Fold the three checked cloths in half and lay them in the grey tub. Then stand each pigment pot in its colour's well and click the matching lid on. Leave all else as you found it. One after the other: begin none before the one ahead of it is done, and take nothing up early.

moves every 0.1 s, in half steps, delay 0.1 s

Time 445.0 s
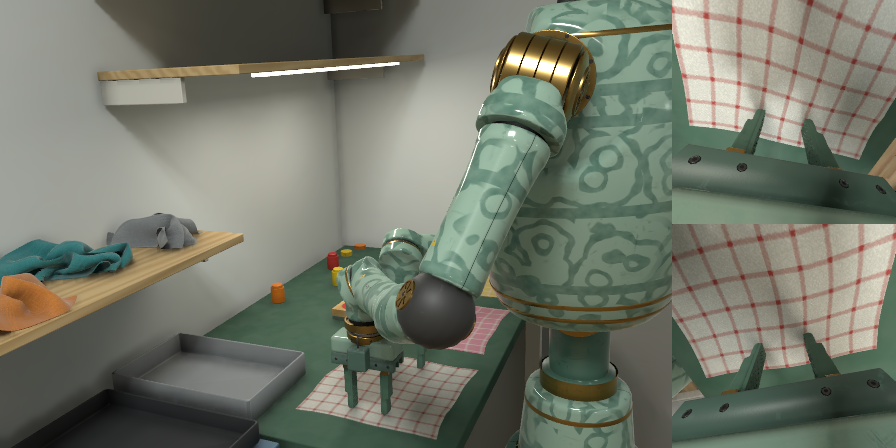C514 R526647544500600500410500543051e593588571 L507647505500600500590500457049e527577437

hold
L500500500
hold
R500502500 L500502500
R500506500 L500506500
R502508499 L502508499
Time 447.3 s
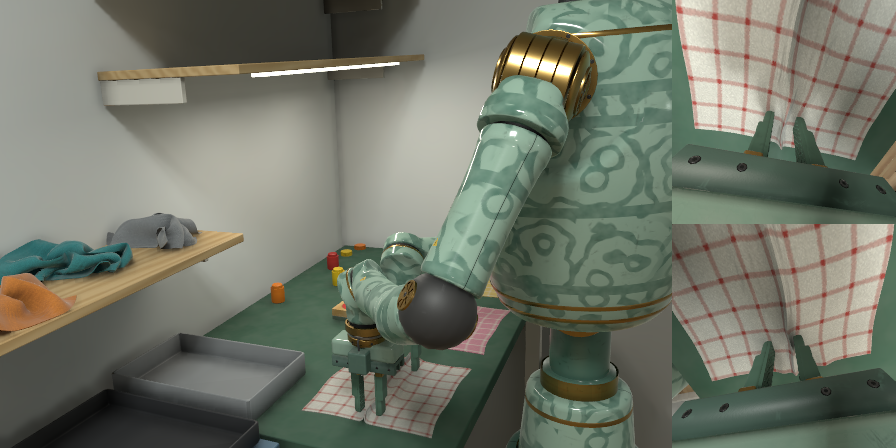C514 R526648543500600500410500543026e594589570 L507648504500600500590500457026e527577437

hold
hold
R499506503502500499494 L500508500500500500493
hold
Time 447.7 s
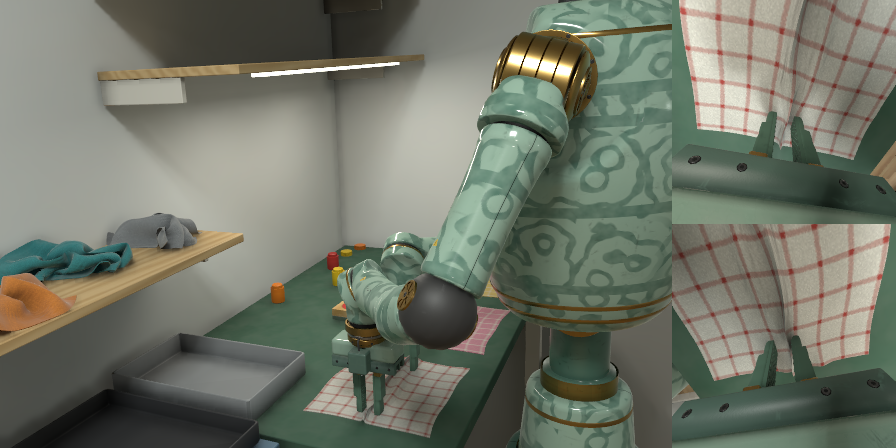C514 R526648543500600500410500543015e594589570 L507648504500600500590500457014e527577437

hold
hold
R499506503500500500493 L500508500500500500493
R499506503500500500493 L500508500500500500493
L500508500500500500495
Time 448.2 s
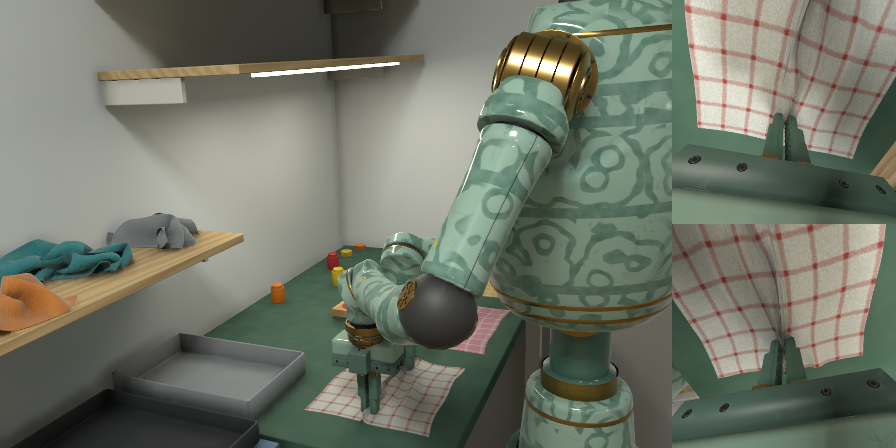C514 R526648543500600500410500543007e593589570 L507648505500600500590500457005e527577437

hold
hold
hold
hold
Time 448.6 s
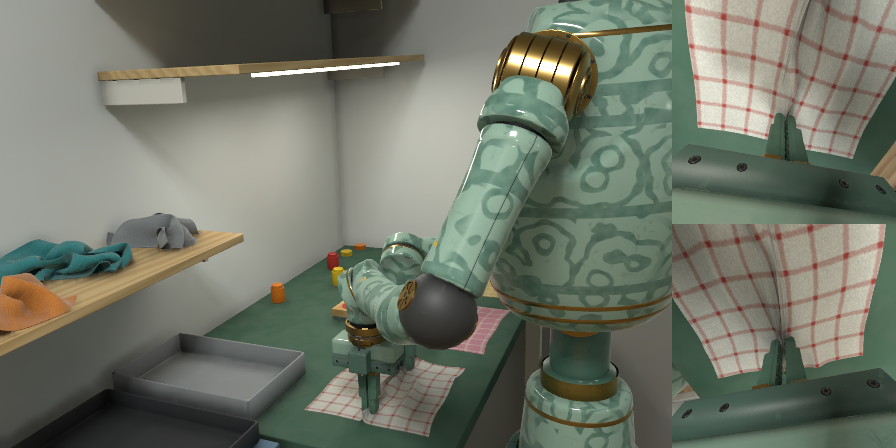C514 R526648543500600500410500543007e593589570 L507648505500600500590500457002e527577437

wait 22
R501506502500500500495
hold
hold
hold
hold
hold
hold
hold
hold
R499500503 L499502498
R501492502 L501494497
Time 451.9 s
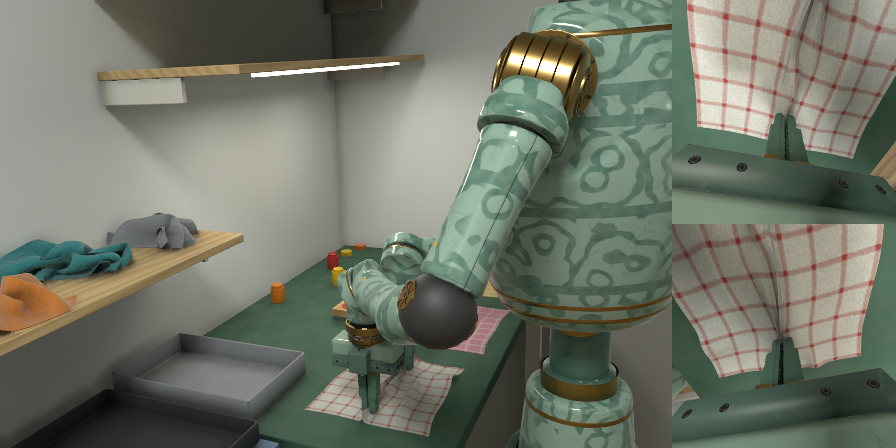C514 R526648543500600500410500543002e594589570 L507648505500600500590500457002e527577437

R503476501 L501478497
R504464500e503500496 L503464496
R506460499e504500498 L504460496
R508460498 L508460494
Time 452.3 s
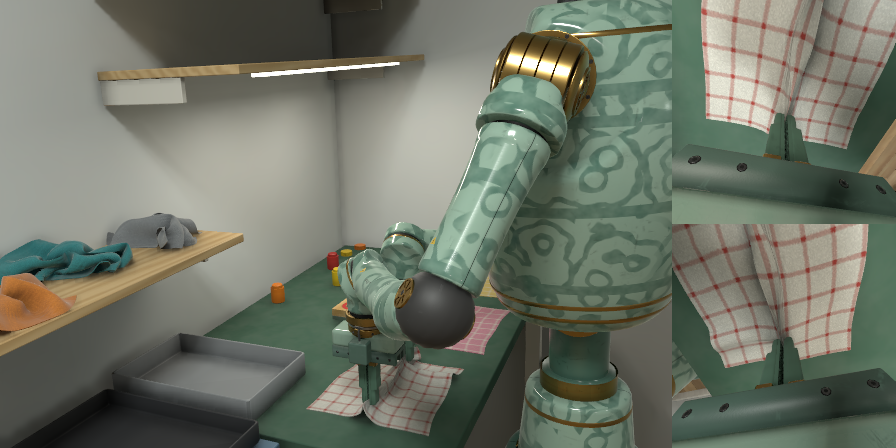C514 R527642543499600499410500543002e594589570 L507642504500600500590500457002e526576435

R513460498 L510460493
R515460495 L513460491
R517460494 L515460490
R517460494 L515460490
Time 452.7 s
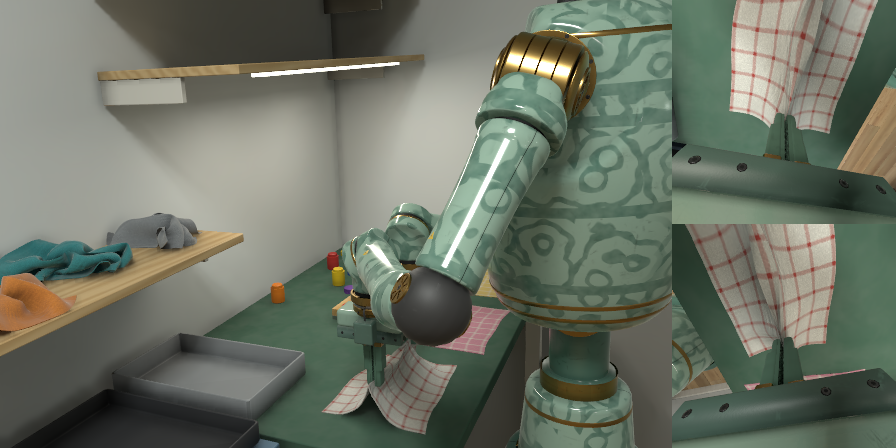C514 R529635543499600499410499543002e595589573 L510634503500600501590501457002e525574432

R517462494 L515460490
R516462496501500497500e481494530 L515460490
R518460495e479492533 L515460490
R518460495e478490531 L515462490
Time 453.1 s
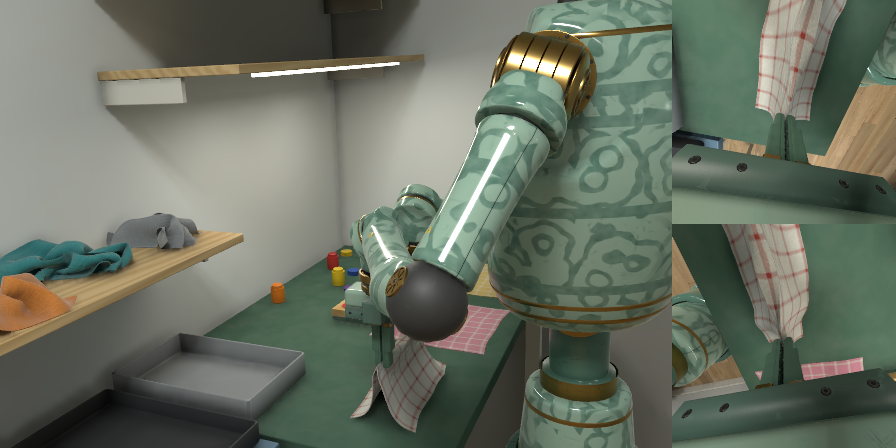C514 R533624541499600500410499543002e593588577 L514624501500600501590501457002e523571429

R515462495e474486533 L515462490
R513466495e471486532 L515464490
R513476498 L510474493
R509484500 L506484495
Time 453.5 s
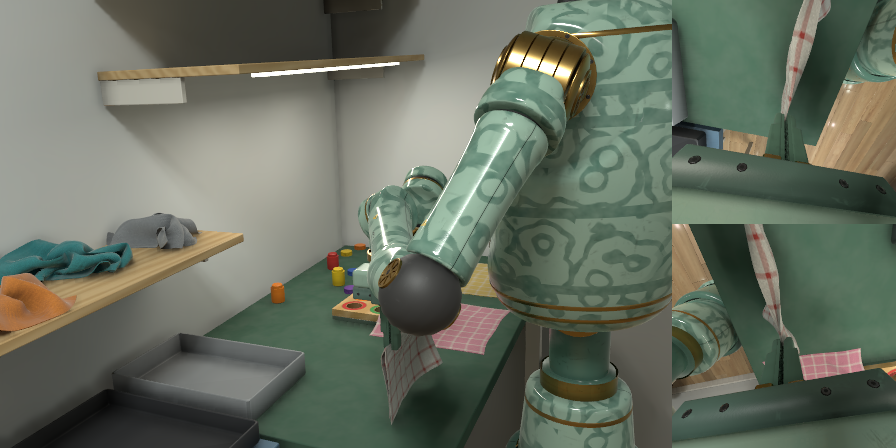C514 R536617539499600500410499543002e588586584 L517616500500600501590501457002e521568427

R503492501 L503492496
R501498502
hold
hold
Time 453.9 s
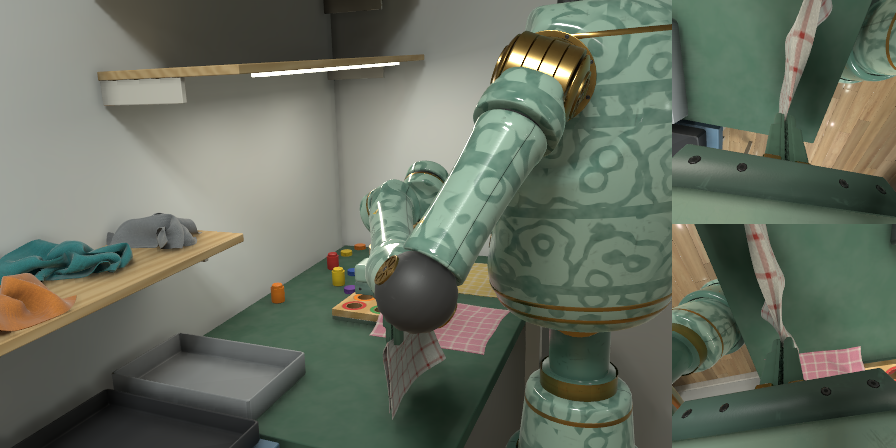C514 R536615539500600499410500543002e586585586 L518615499500600501590500457002e520568427

hold
hold
hold
hold
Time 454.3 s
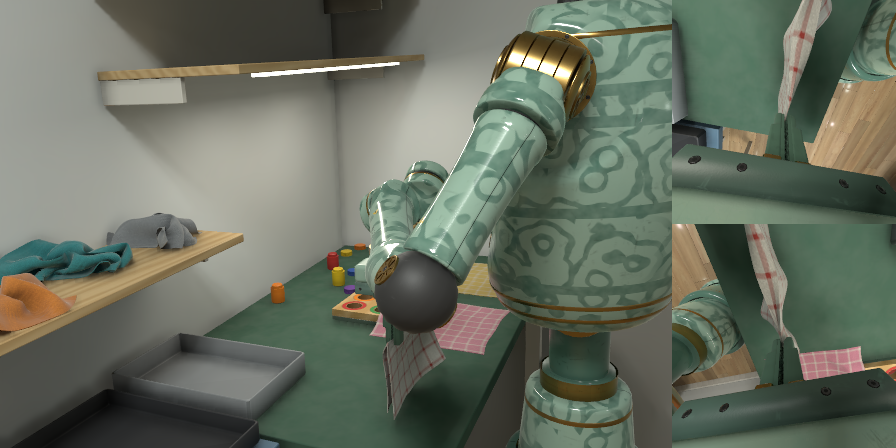C514 R536615539500600499410500543002e586585586 L518615499500600501590500457002e520568427

hold
hold
hold
hold
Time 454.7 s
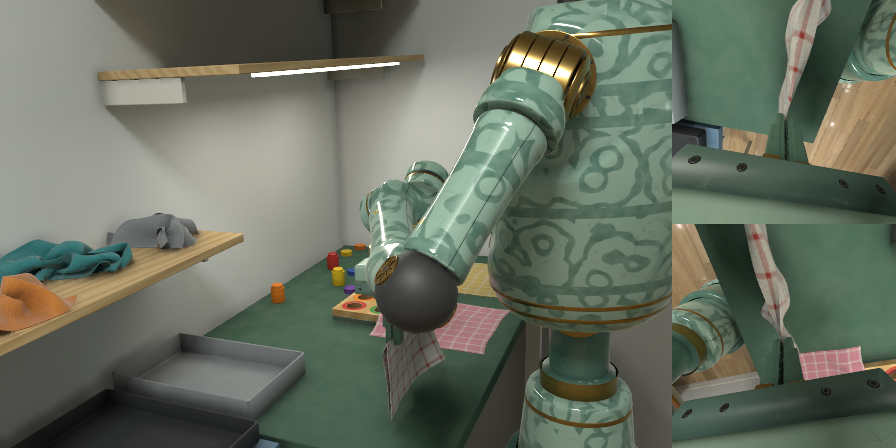C514 R536615539500600499410500543002e586585586 L518615499500600501590500457002e520568427

hold
hold
hold
hold
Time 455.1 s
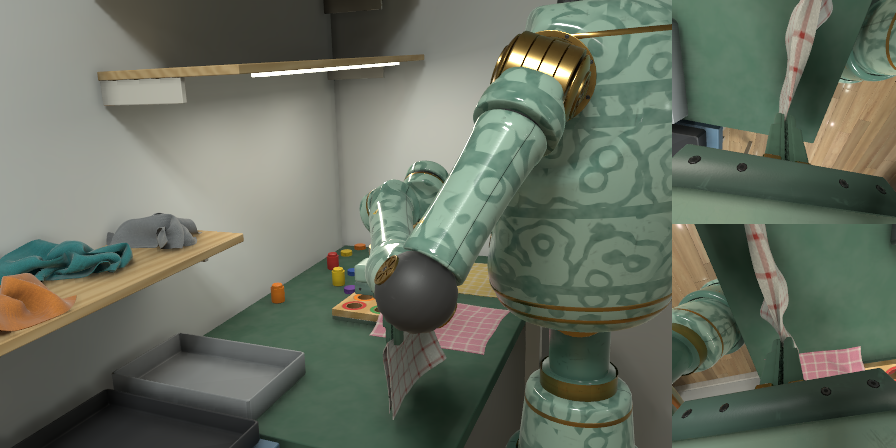C514 R536615539500600499410500543002e586585586 L518615499500600501590500457002e520568427

hold
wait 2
R499504503 L496506500
R494510505 L492512502
R488520508 L487518505
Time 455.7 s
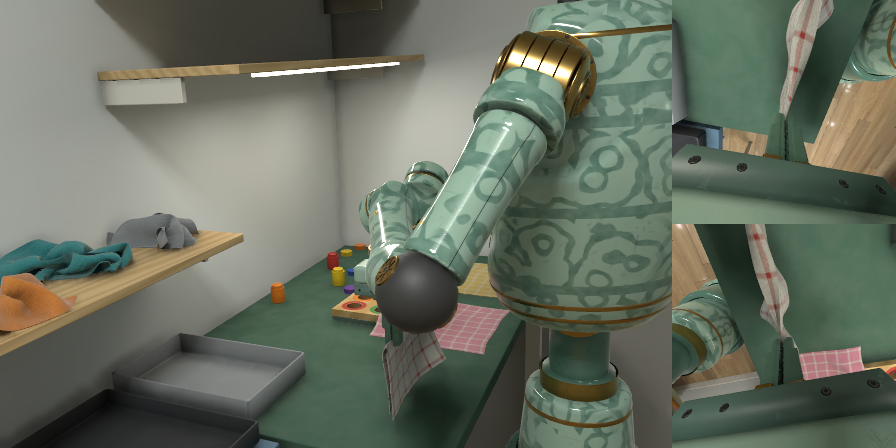C514 R536615539500600499410500543002e586585585 L517616499500600500590500457002e520568427

R483526511 L481524507
R478528513 L477528507
R475530513 L473530509
R475528513 L472528512
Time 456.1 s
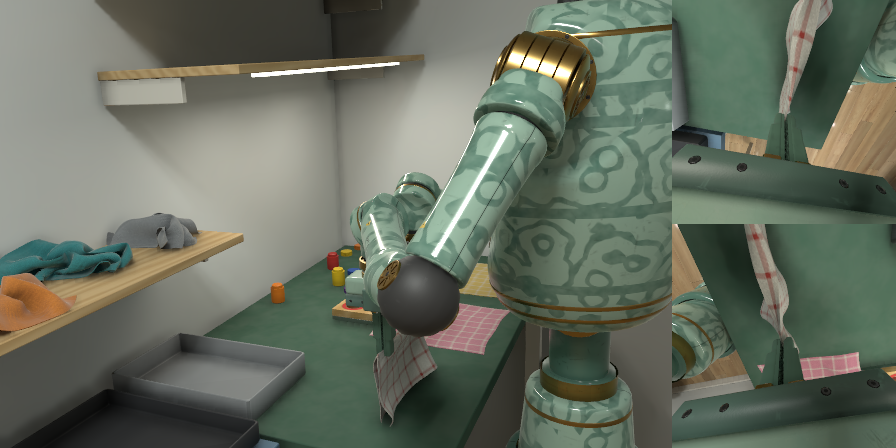C514 R532621541500600499410501543002e589587582 L513621501500600500590500457002e521569429

R473528513 L472526512
R472526516e495498489 L471524513
R472526516 L471526513
R470526515 L470526511
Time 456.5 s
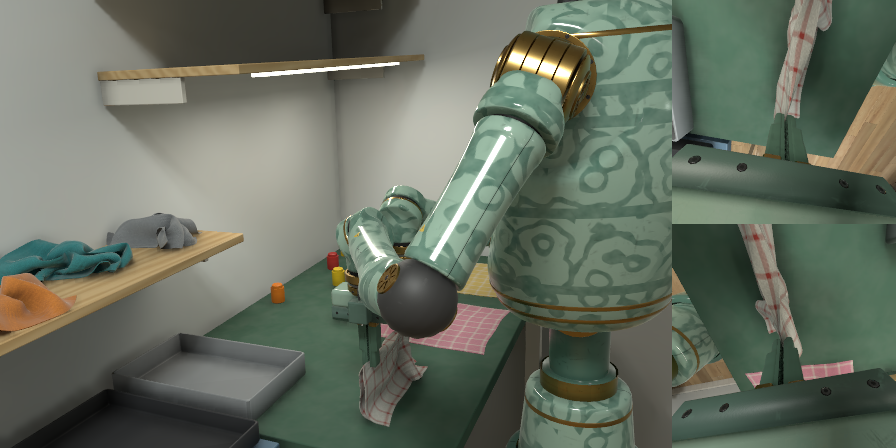C514 R526627544500600500410501543002e589587578 L507627504500600500590500457002e521571433

R471526514 L470524511
R471524514 L471524513
R472526516 L471526513
R474526515 L472528512
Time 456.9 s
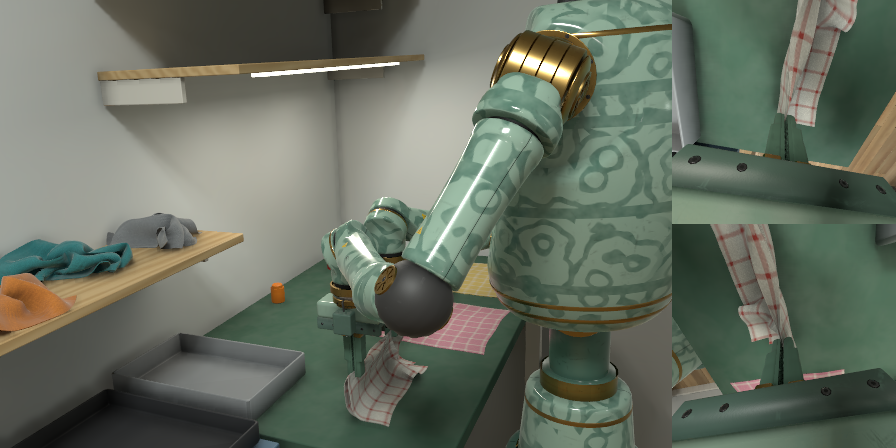C514 R520633547501600499410501543002e586586574 L501632507500600500590500457002e520573437

R474528515 L472528512
R473528513e484494495 L471528510
R475528513e479492504 L471528510
R474528515e479490502 L474528511
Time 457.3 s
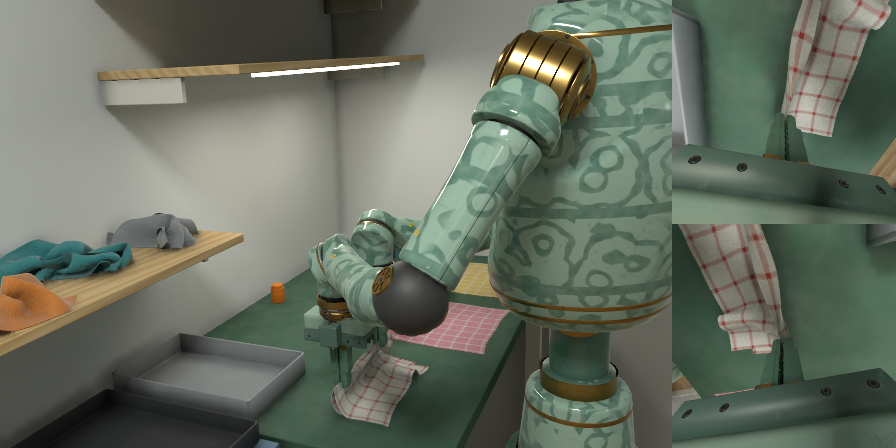C514 R514639550501600500410501543002e583585571 L495639510501600500590500457002e519575442

R474526515e478488500 L472526512
R473524513e478488500 L471524510
R474522515e475486504 L473522509
R481518512e481490503 L479516508
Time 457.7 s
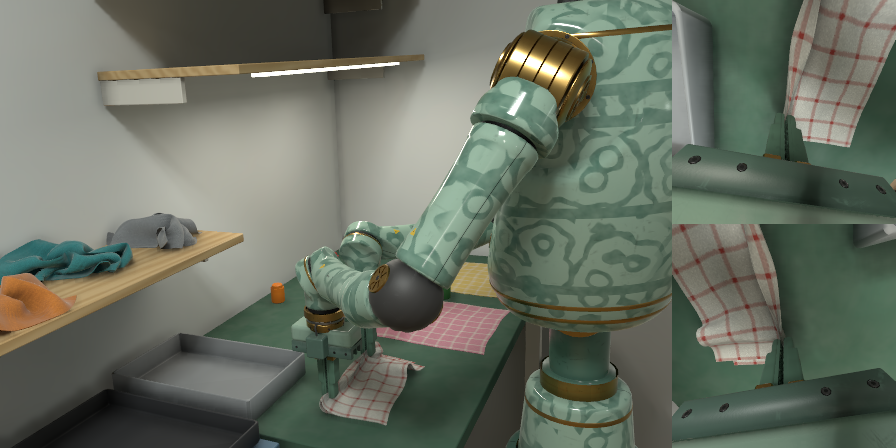C514 R508645552501600499410501543002e578582571 L490644513501600500590500457002e519576447

R488510508e489494501 L487510505
R496504504 L494504501
hold
hold
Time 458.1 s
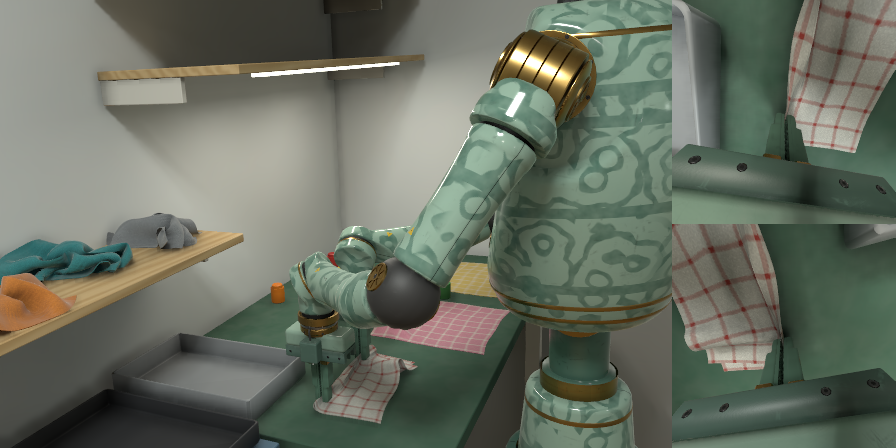C514 R506647553500600499409501542002e575581572 L487646514501600500590500457002e518576450

R499500503500500500510 L496500497499500503510
R497500504500500500519 L495500498499500503519
R495498503 L495498503500500500500
R496496502500500500509 L496496504500500500509
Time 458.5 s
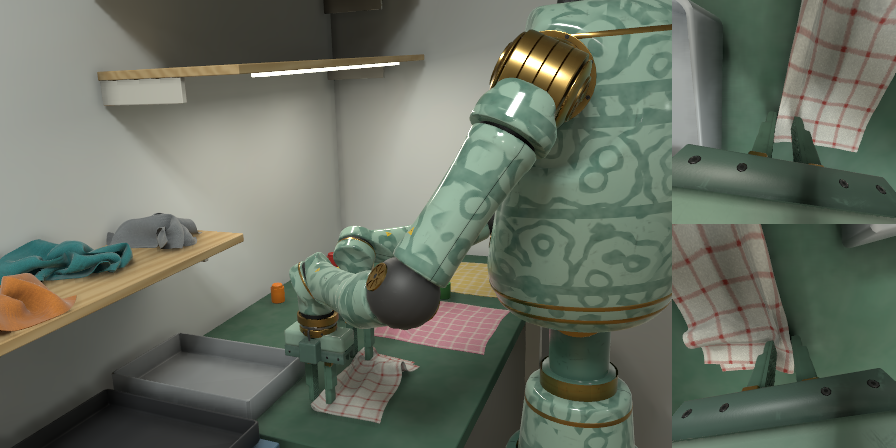C514 R505647554500600499409500543021e575581572 L487646514499600500591501457021e518576450

R496498502 L497498504
R496498502 L498498501
L498498501
hold
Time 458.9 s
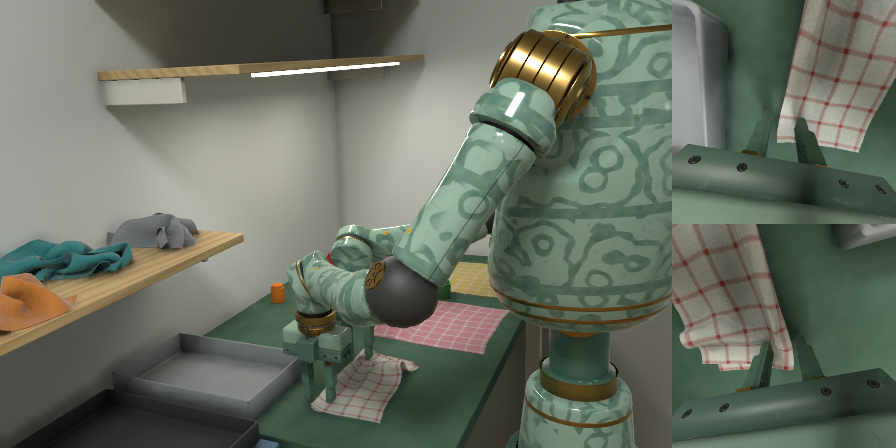C514 R504646554500600499409501542030e574580572 L486646514499600500591501457030e518576451

hold
hold
R502490499500500500506 L502490499500500500506
R502476499500500500520e506502499 L502476499500500500520
R505456497e511504499 L505458497
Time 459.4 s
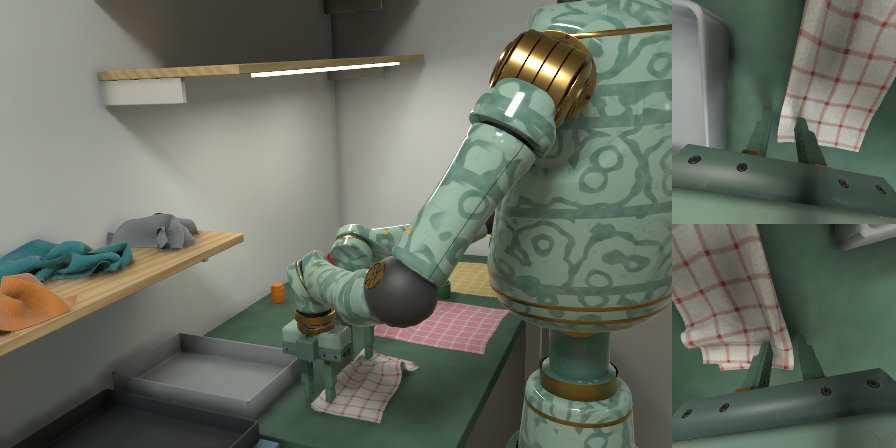C514 R505646554500600499409501543031e574580572 L486646514500600500591500457030e517576451

R513442494e513508503 L513446494
R526438489 L525440487
R539440480e523512511 L538442483e503492465
R546444477e526512507 L547444478e504490464
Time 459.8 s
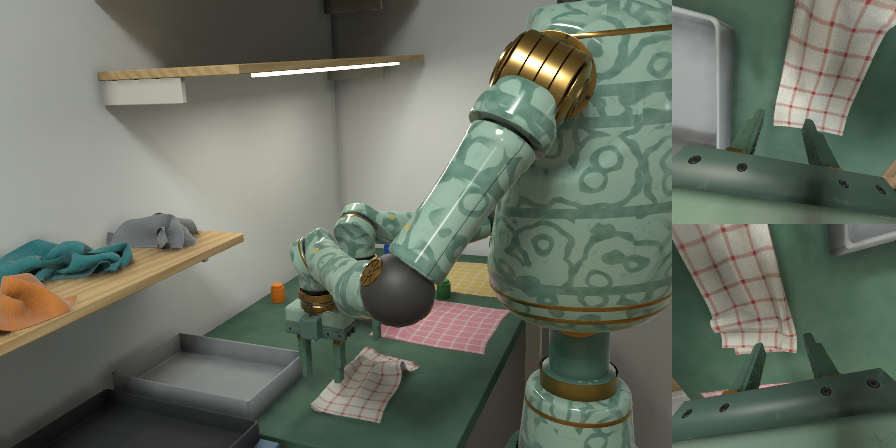C514 R506636553500600499410500543050e577582573 L488636513499600500590501457050e516573446

R548444476 L551444477e502486463
R549448478 L549446478
R546450479 L547452478498500496500
R535464485 L536466482
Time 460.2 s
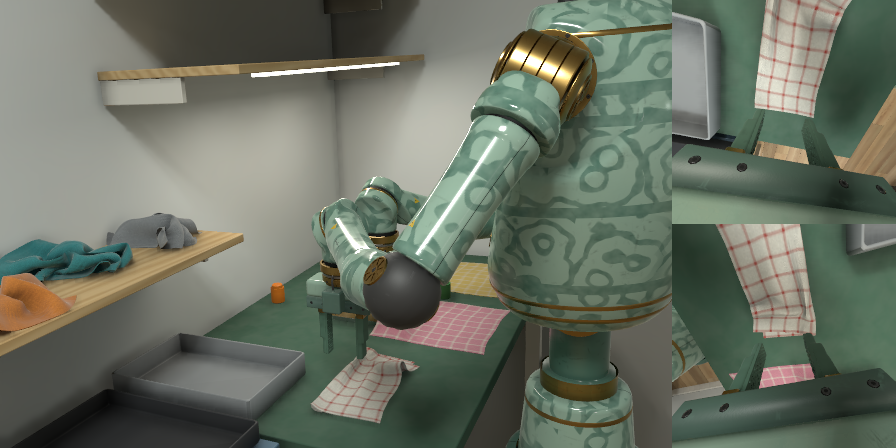C514 R517622548499600500410499543050e582584577 L499621508498600501590502457050e517570438

R524476490 L523476488
L511488495
R502496499
hold
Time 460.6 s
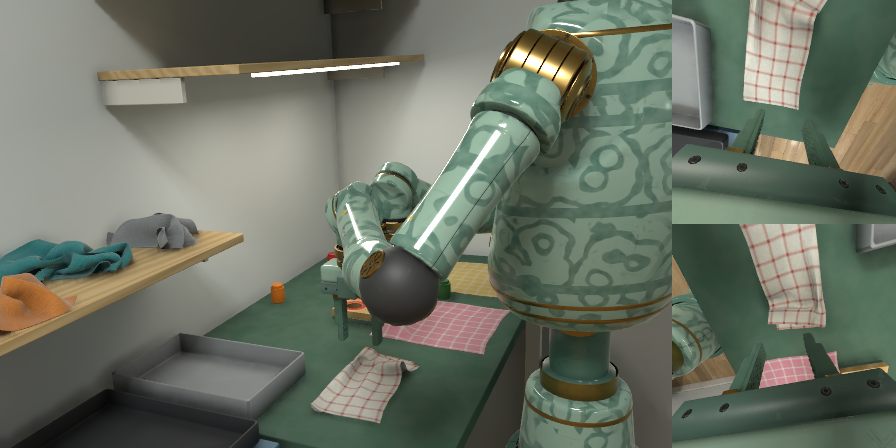C514 R523616546500600500410500543050e582584581 L504616505499600500590501457050e515568434

R502500499
hold
B500496500
B500488500
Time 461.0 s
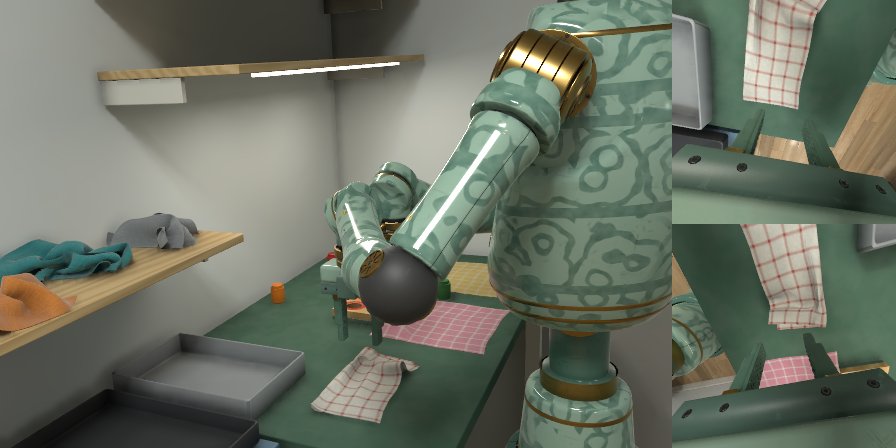C514 R523616546500600500410500543050e582584581 L504616505500600500590500457050e515568434

B500479500
B500471500
B499464500
B499458500
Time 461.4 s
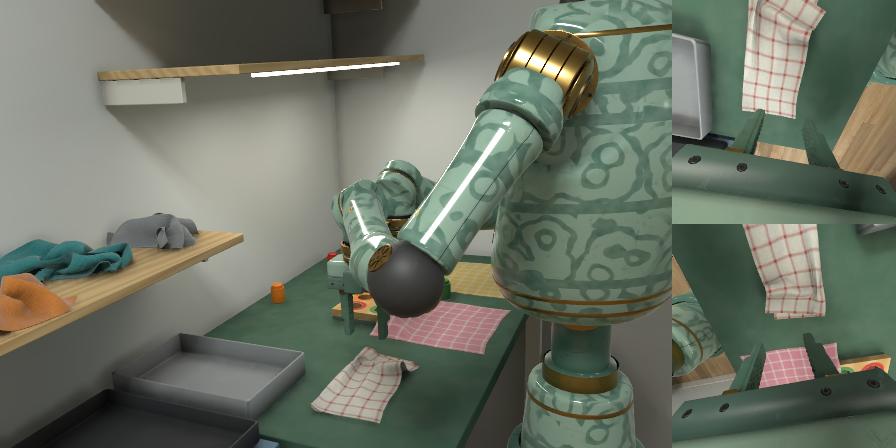C514 R526616553500600500410500543050e585583589 L508616513500600500590500457050e519568442

B500452500
B500448499
B499444499
B499443500
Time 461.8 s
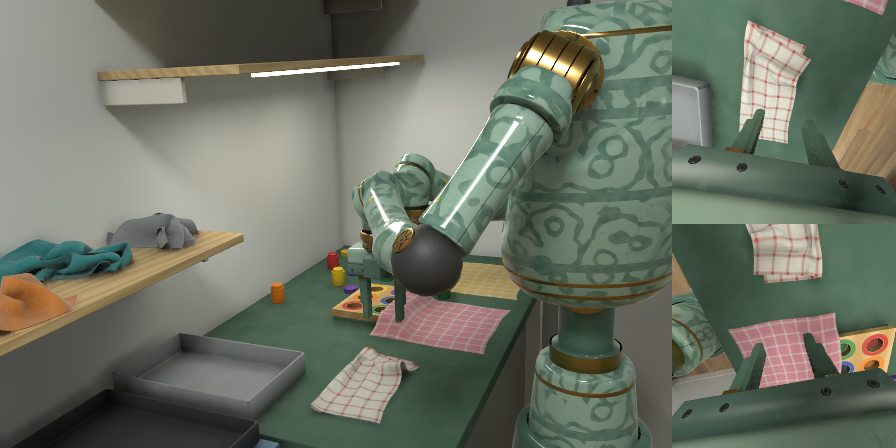C514 R535616572500600500410500543050e594583608 L517616532500600500590500457050e528568461

R502498499 B500443500
B500445500
B499446500
B499451500
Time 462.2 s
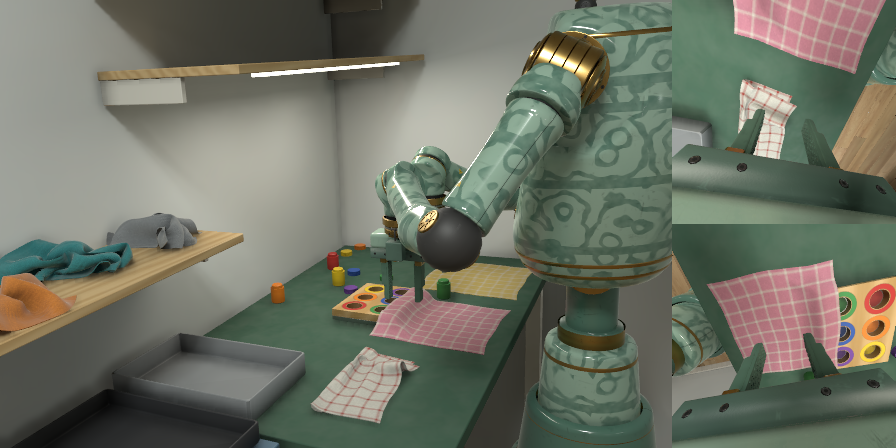C514 R546616594500600500410500543050e605583630 L528616554500600500590500457050e539568483

B500455500
B500461500
B500469500
B500477499
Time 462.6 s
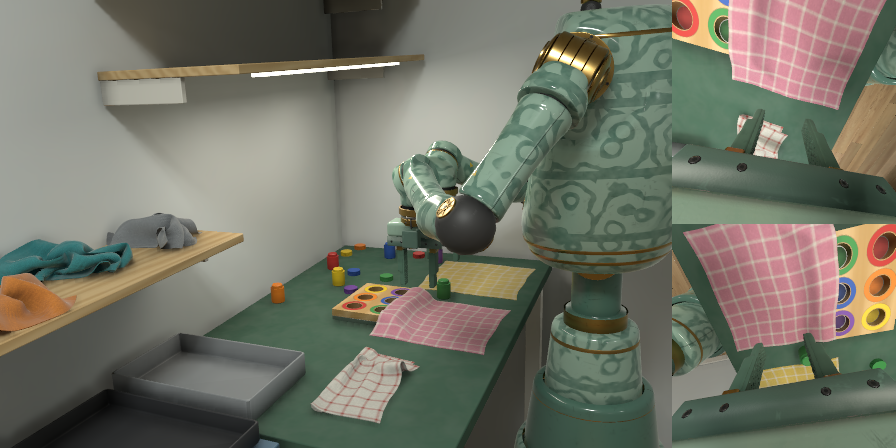C514 R555616613500600499410500543050e614583648 L536616572500600500590500457050e547568501

B500485499
B500493500
hold
hold
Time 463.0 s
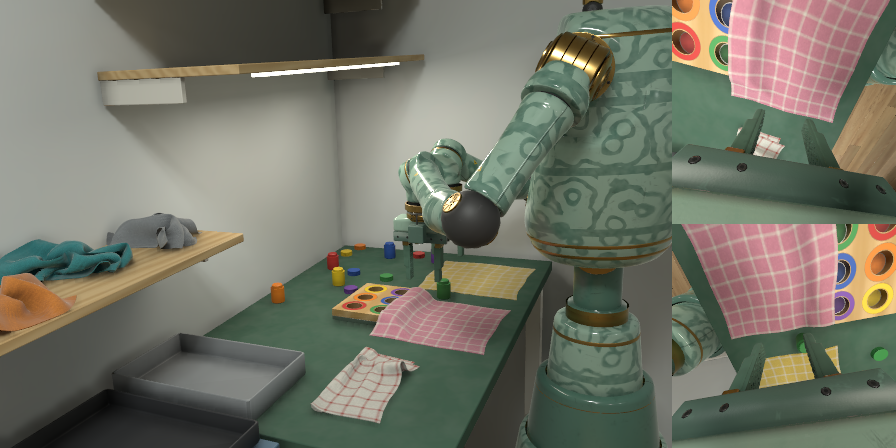C514 R558616619500600499410500543050e617583654 L539616579500600500590500457050e550568508

hold
hold
R502510499 L500510500
R501524497 L502524499
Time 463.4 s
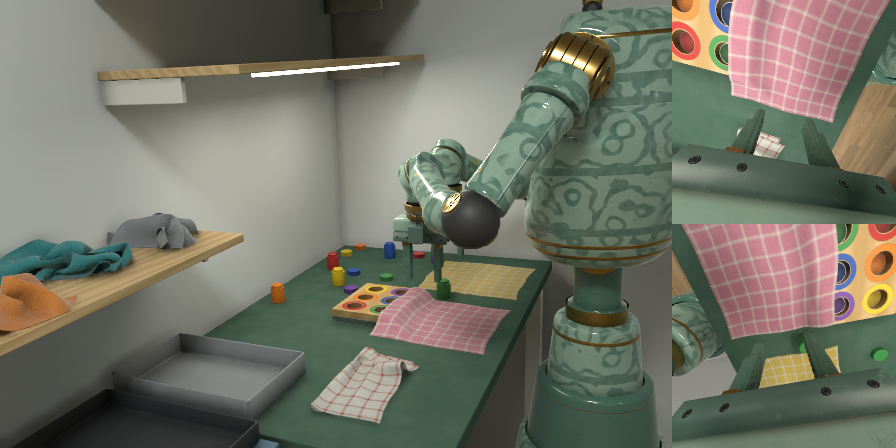C514 R558616619500600500410500543050e617583655 L539616579500600500590500457050e550568508

R501544497 L502542499
R503560496 L502558499
R504570496e536514460 L502568499
R503572496e528510475 L502570499
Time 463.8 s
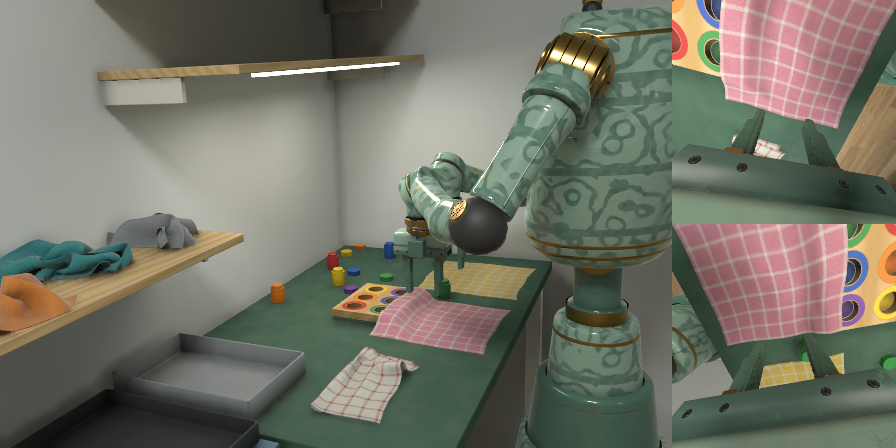C514 R558625618501600499410501543050e622586647 L539625579500600500590500457050e554571508

R503574496501500502500e519506488 L502572499
R504570498e514504493 L502568499
R504556498e508502498 L502552499
R502540499e502502504 L502540499
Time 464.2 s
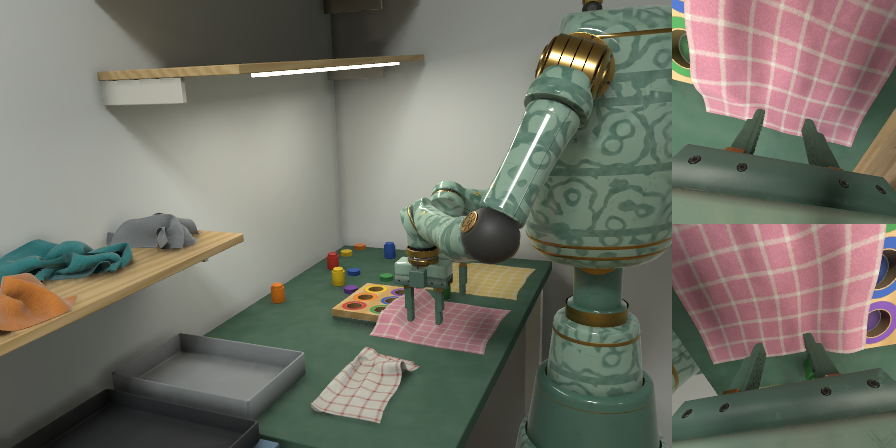C514 R559641618501600500410501543050e626588643 L539641578500600500590499457050e559576510

R500526500e500500504 L500526500
R500518500 L500516500
R500512500 L500510500
L502506499
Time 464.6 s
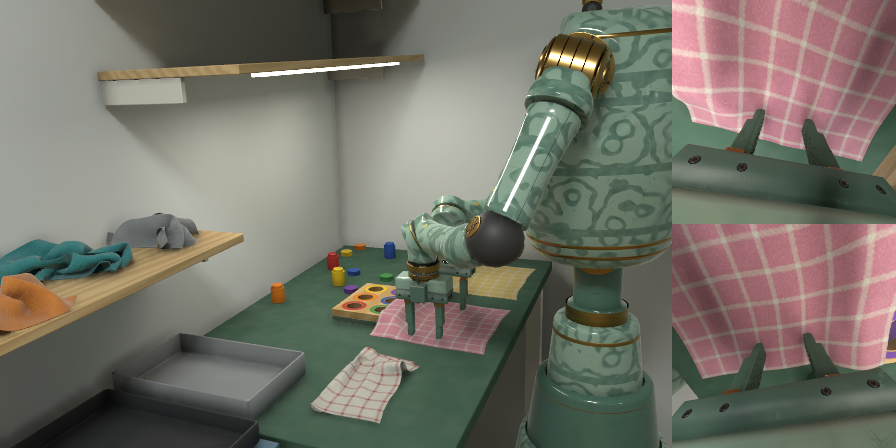C514 R559648617500600500410500543050e626588644 L539647578500600500590500457050e561577511

hold
R502506499 L501506502
hold
hold
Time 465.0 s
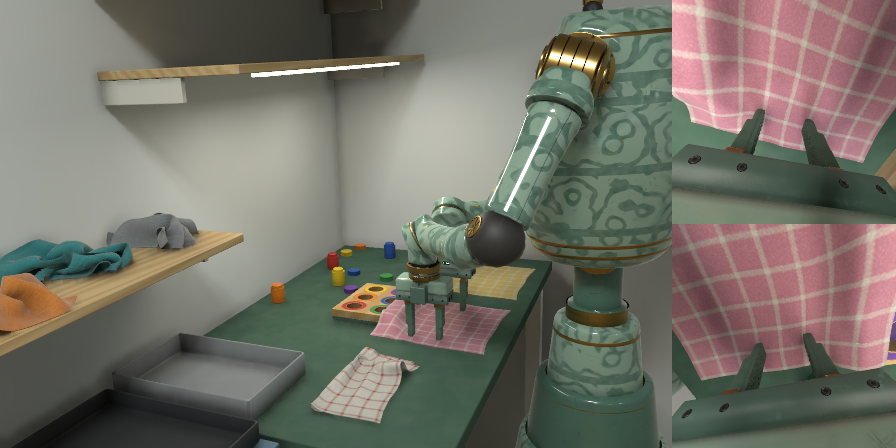C514 R559648617500600500410500543050e626588643 L539648578500600500590500457050e561577511

R500506500500500500493 L502506499500500500494
hold
L500506500
hold
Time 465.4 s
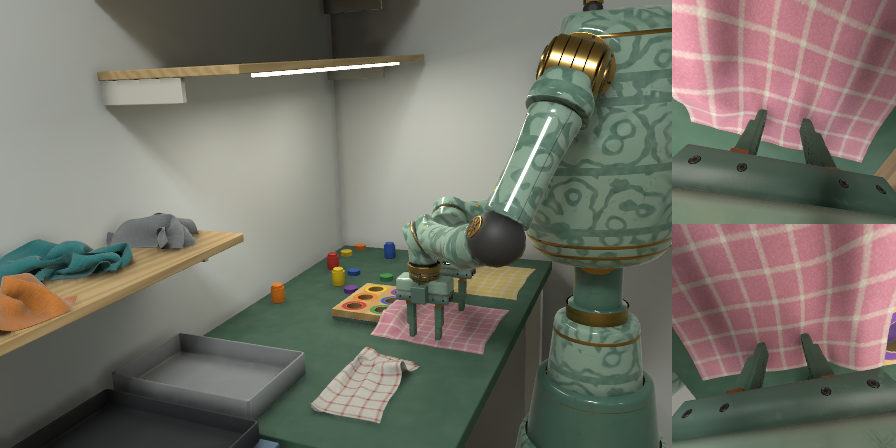C514 R559648617500600500410500543044e626588643 L540648578500600500590500457044e561577511

R501506502500500500494 L500506500500500500493
hold
hold
hold
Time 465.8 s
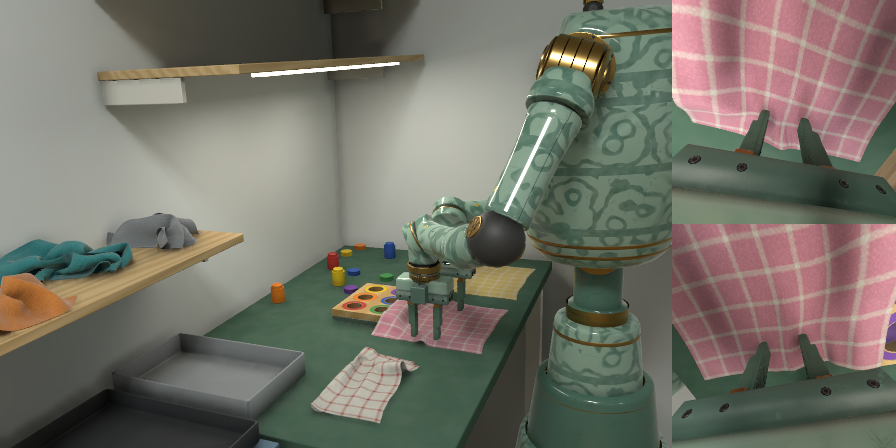C514 R559648617500600500410500543039e627588643 L540648578500600500590500457038e561577511

R501506502500500500493 L500506500500500500493
hold
hold
hold
R501506502502500499493 L500506500500500500494
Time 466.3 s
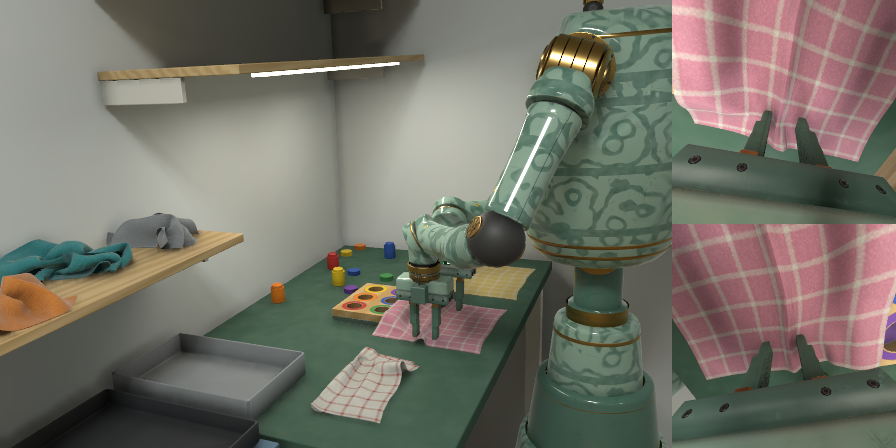C514 R559648617500600499410500543032e627588643 L540648578500600500590500457032e561577511

hold
hold
hold
R501506502500500500494 L500506500500498500493
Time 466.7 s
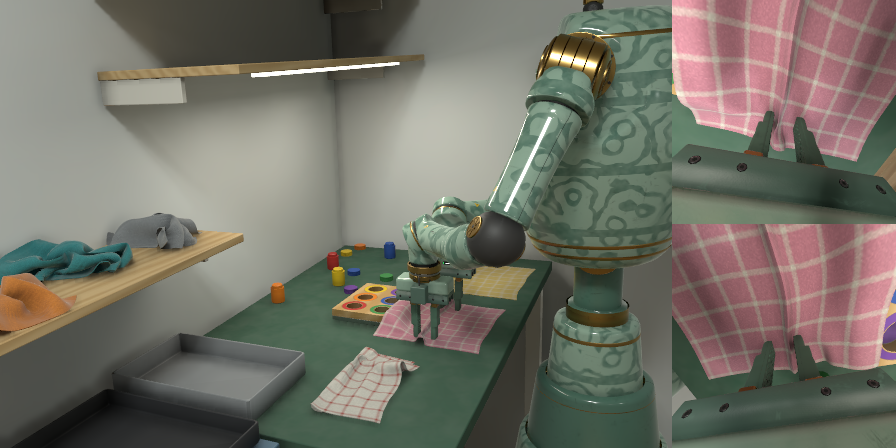C514 R559648617500600500410500543026e626588643 L540648578500600500590500457026e561577511

hold
hold
hold
R501506502500500500493 L500506500502500499493
hold
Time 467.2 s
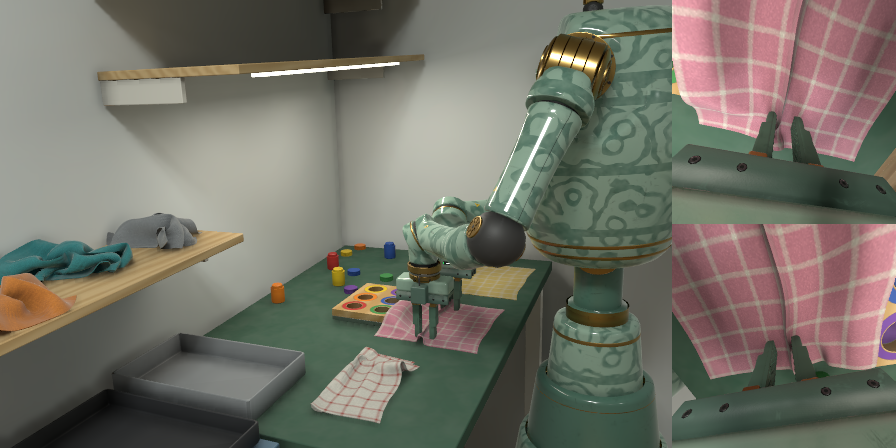C514 R559648617500600500410500543014e627588643 L540648578500600500590500457014e561577511

L500506500500500500500
hold
R501506502502500499493 L500506500500500500493
R501506502502500499493 L500506500500500500493
hold
